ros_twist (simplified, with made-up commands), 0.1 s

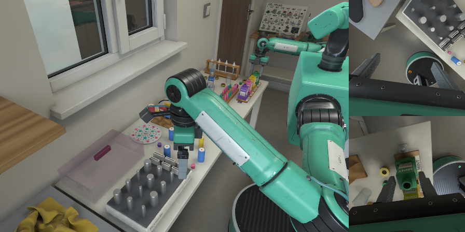R 331 -596 81, 1 2 -100, -98 19 -1, 50. L 420 554 315, 1 2 -100, 35 -94 -1, 110. Base. Camera 255 1016 783, 31 -77 -56, -93 -38 0

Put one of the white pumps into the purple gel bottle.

right_twist: {linear: {x: 0.056, y: -0.013, z: 0.162}, angular: {x: 0.00, y: 0.00, z: 0.61}}
right_gripper: {position: 0.050}
left_twist: {linear: {x: 0.000, y: 0.000, z: 0.000}, angular: {x: 0.00, y: 0.00, z: 0.00}}
left_gripper: {position: 0.110}
cmd_vel: {linear: {x: 0.000, y: 0.000}, angular: {z: 0.00}}
